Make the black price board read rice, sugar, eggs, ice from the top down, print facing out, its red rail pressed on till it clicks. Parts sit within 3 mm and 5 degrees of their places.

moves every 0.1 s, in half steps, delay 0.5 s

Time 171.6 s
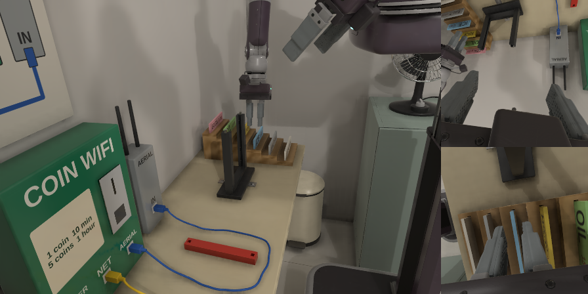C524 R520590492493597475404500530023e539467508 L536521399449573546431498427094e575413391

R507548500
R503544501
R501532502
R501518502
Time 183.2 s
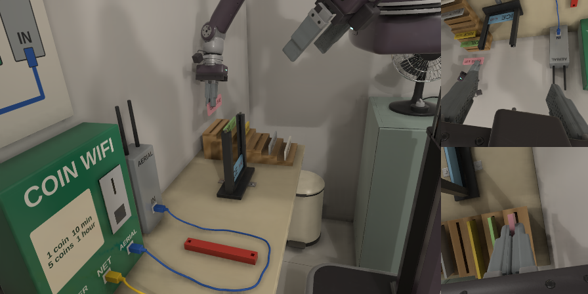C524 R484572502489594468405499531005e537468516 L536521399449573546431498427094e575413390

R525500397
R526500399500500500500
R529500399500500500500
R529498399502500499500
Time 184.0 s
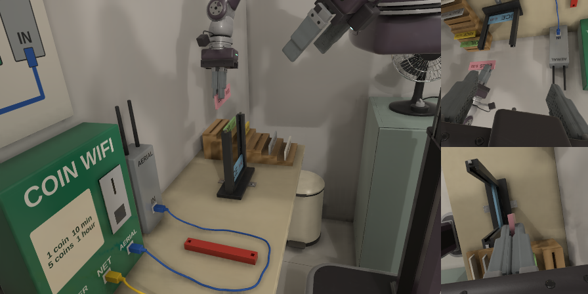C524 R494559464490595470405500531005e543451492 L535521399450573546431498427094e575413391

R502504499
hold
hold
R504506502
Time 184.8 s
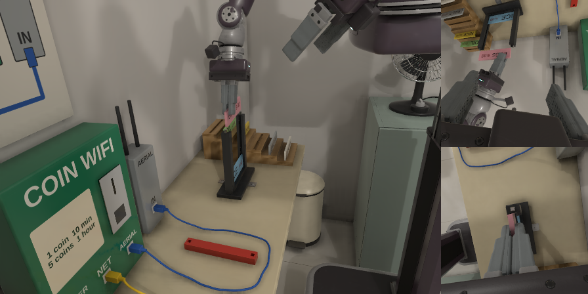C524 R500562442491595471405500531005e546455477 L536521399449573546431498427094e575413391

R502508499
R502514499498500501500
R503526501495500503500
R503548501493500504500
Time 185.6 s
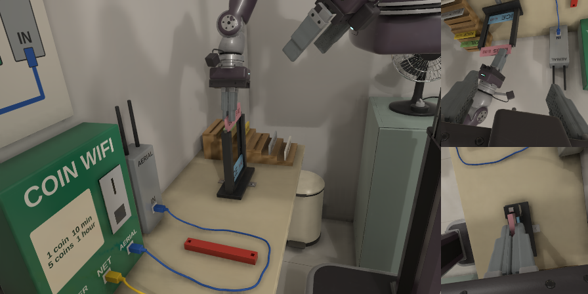C524 R500567442491595471405500531005e544459477 L536521399449573546431498427094e575413391

R504558502
R504536502
R503518501
R503506501
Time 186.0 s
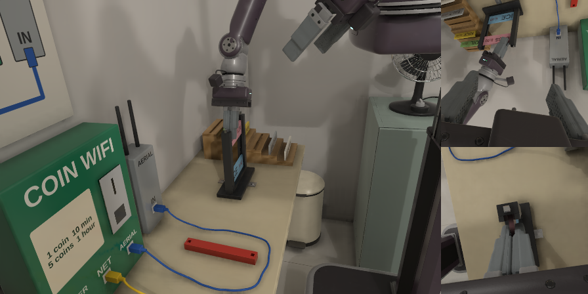C524 R500579442489594468405500531005e542471477 L536521399449573546431498427094e575413391

hold
hold
hold
hold
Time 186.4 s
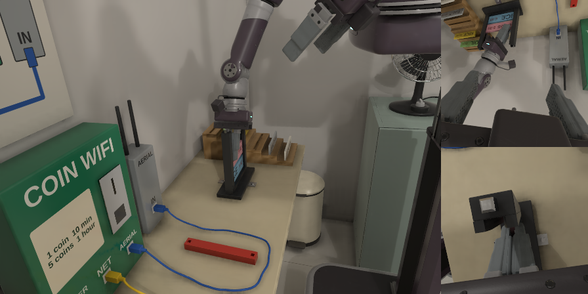C524 R500595442489594468405500531005e541484477 L536521399449573546431498427094e575413391

R504496502
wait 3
R504498500500500500519
hold
hold
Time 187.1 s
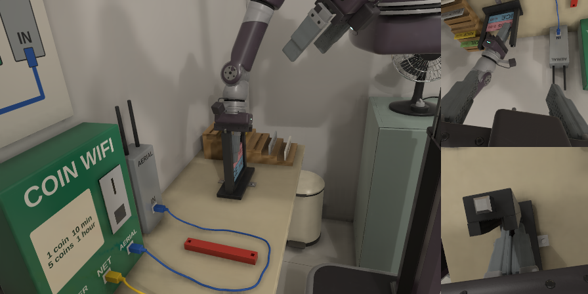C524 R500596442489594468405500531005e541485477 L536521399449573546431498427094e575413391

hold
R501484502 L503502501497506499500
R501458502 L503506501493516497500
R502430503 L502512499491524496496
R501408502 L503516498488530496500
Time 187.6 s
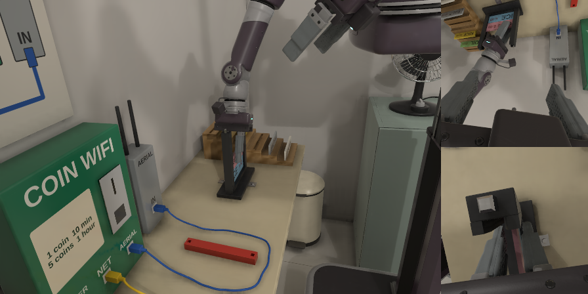C524 R500596442489594468405500531024e542485477 L536521399449573546431498427094e575413391

R504396502 L503516498485534495500
R508392505 L502516496485534495500
R523412518499498498500 L502518496485534495496
R551444539494498499500 L504518495483534496500
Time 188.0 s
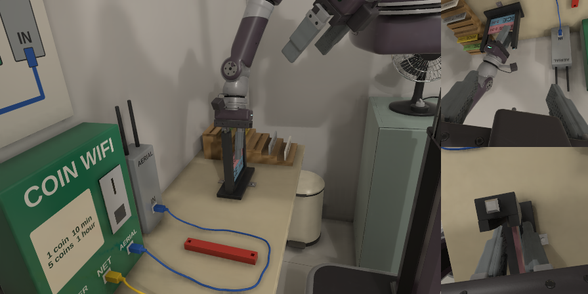C524 R500592442489594468405499531024e541481477 L536522398453575547427497432094e574413390

R570474558491500501500 L501518494485534498500
R578494567489500502500e516464544 L501518494486534497500
R582504571489500502500e511478547 L501518494483534496495
R581508569492500503500 L500518493483534496500
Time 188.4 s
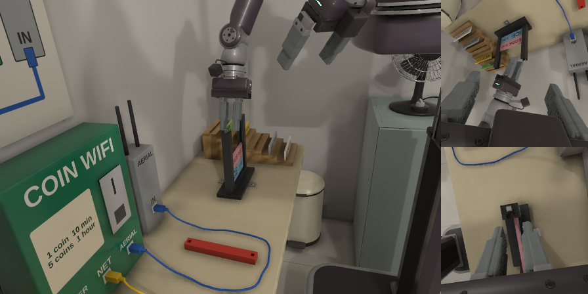C524 R500571443488594467405499531024e544461478 L535526398468581549412495452090e569414389

R581508569492500503500 L500518493485534498500
R582508571492500503500 L499518491486534500500
R581518569492500503500 L501520490485534498496
R577532565492500503500 L499520491486534497500
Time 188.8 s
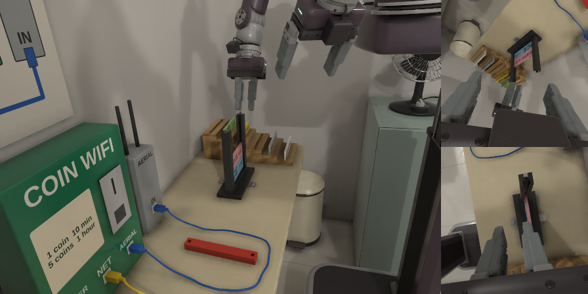C524 R513563454487592463405499531024e548448486 L535531396484587546403494478086e563416388

R563556555494500502500 L499520491487536499500
R541580535496500500500 L496520490486534500500
R523596518 L496522490486534500496
R511602507 L495522489486536500500
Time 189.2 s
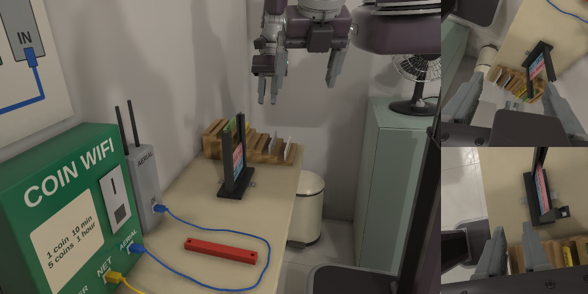C524 R530565470485589457405499531024e553447498 L535535394497592538400495505081e557418389

R504590502 L495522489488536500500
R504570502 L495522489489536502500
R504544502 L495522489489536502495
R503518501 L494524487489536505500
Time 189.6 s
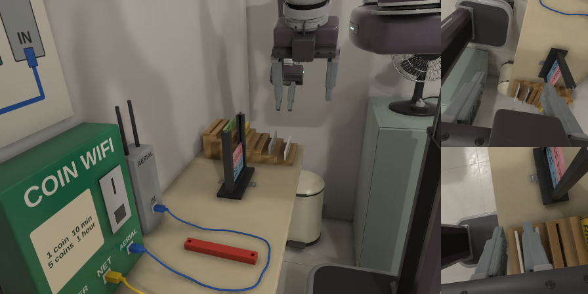C524 R542575481485587453405500530024e553459510 L534540392507595530404498529077e551420390

L495518492492526503500
L498506497497512502500
hold
L503498501
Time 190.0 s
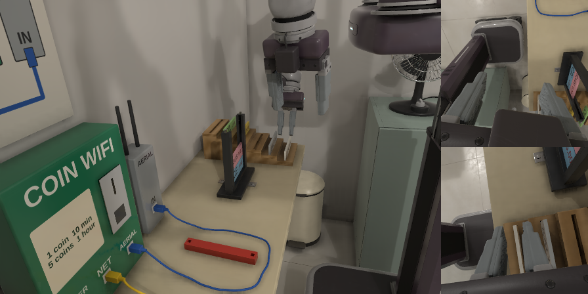C524 R543597482485586452405501530024e550479512 L532546389514598516418502557073e545424392

hold
L504498502
hold
R501500502 L507496503
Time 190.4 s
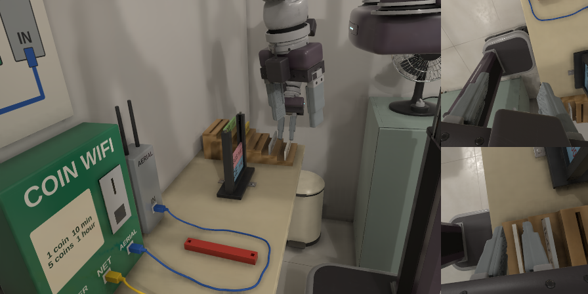C524 R543600482485587452405500530024e551481512 L531550387515599508430505571068e542427392

hold
R501498502
hold
hold
R509518506
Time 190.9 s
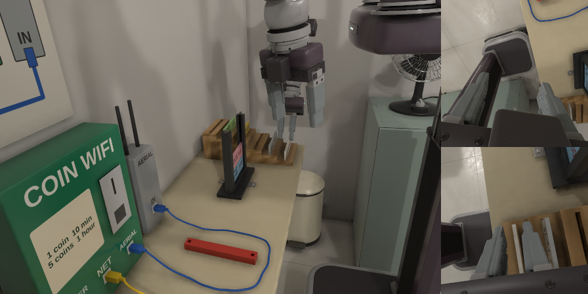C524 R543600482485587452405500530024e551481512 L531550387514599508430504571068e542426392

R513536513
R510542512
R506540506
R503530501
R503516501
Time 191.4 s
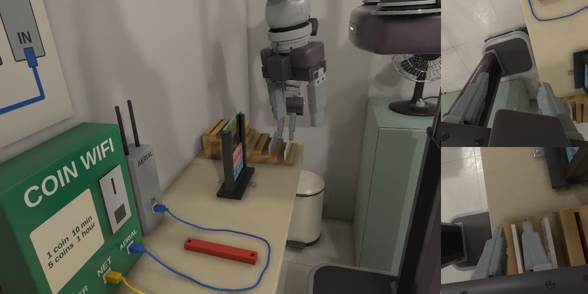C524 R543600482485587452405500530024e550481512 L531549387514599508430504571068e542426393

hold
R501500502
hold
R501498502500500500476
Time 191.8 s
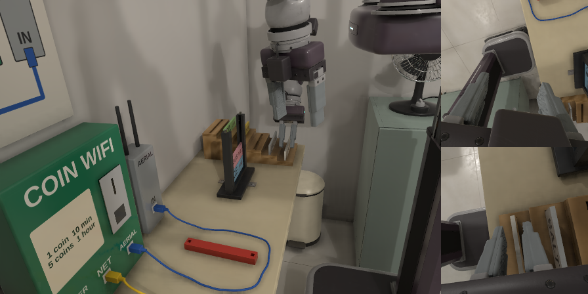C524 R544608484485587452405500530024e551490514 L531549387514599508430504571068e542426393

hold
hold
R503500501
hold
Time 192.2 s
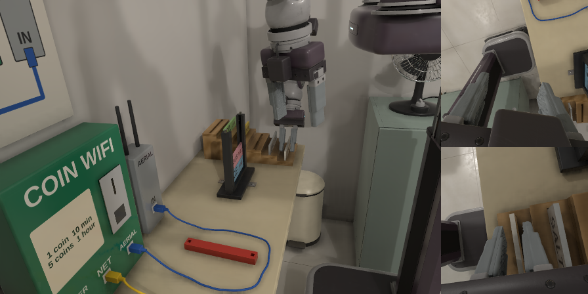C524 R545611484485587452405500530024e551492514 L532549387514599508430504571068e542426393

hold
R503480501
R503456501
R502434499
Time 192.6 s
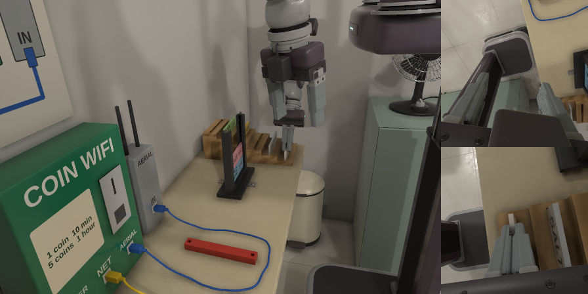C524 R544611484485587452405500530005e551492514 L532549387514599508430504571068e542426393

R502416499
R503404501
R502398499
R502396499
R502396499
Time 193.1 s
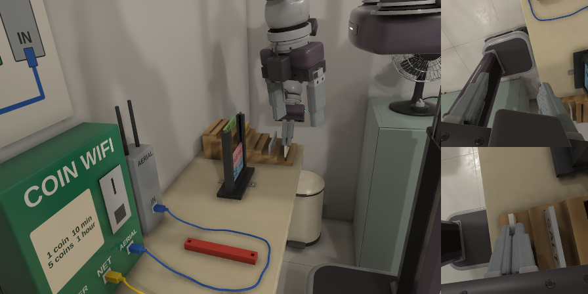C524 R545605484485587453405500531005e551488514 L531549387514599508430504571068e542426393

R494398494
R486404485
R467424466499498498500
R445448447501498497500
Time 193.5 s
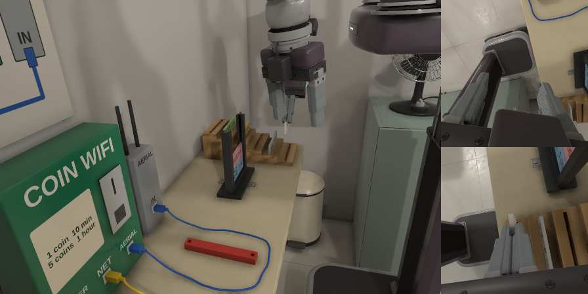C524 R545584484484587453405499531005e553468513 L532549387514599508430504571068e542426393

R432474437
R427492433500500500500
R424500432501500502500
R425500434501500502500
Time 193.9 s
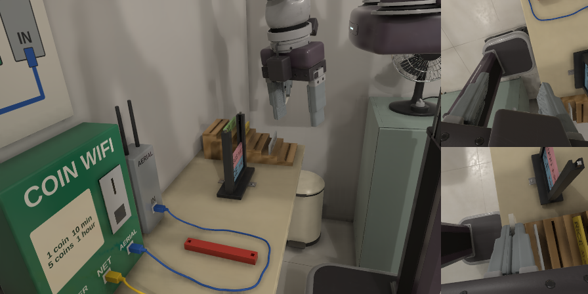C524 R542562482484587453405499531005e558446511 L532549387514599508430504571068e542426393

R428498434500500500500
R428498434503500501500
R426500435
R430502438501502502500
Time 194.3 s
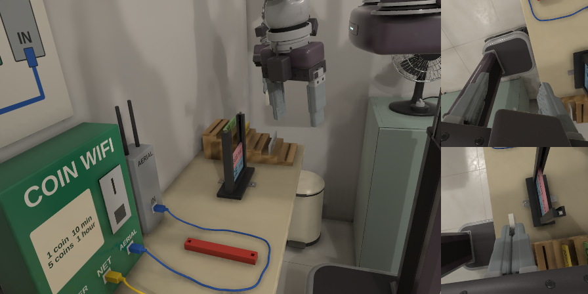C524 R527558467486588454405501530005e555441500 L531549387514599508430504571068e542426393

R448512455
R469520473
R486514490500500500500
hold
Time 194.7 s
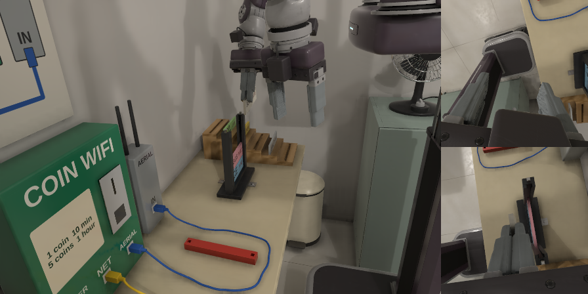C524 R510558452486588455405500530005e549446489 L532549387514599508430504571068e542426393

hold
hold
hold
R503500501
